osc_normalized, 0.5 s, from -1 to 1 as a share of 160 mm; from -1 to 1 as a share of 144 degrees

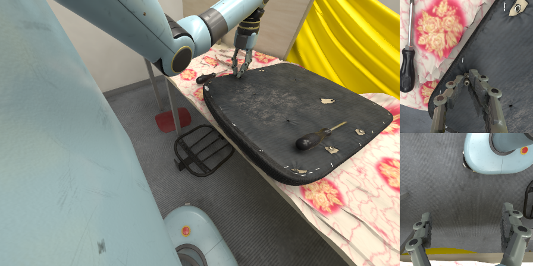R 217 -241 744, 0 0 -100, 0 100 0, 104. L 546 425 829, 0 0 -100, 36 -93 0, 9. Camera 116 63 1104, 34 52 -78, 83 -55 0

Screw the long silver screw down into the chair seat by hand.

[0.000, 0.000, 0.000, 0.000, 0.000, 0.000, -1.00, 0.001, 0.003, 0.001, -0.002, -0.001, 0.304, 0.66]
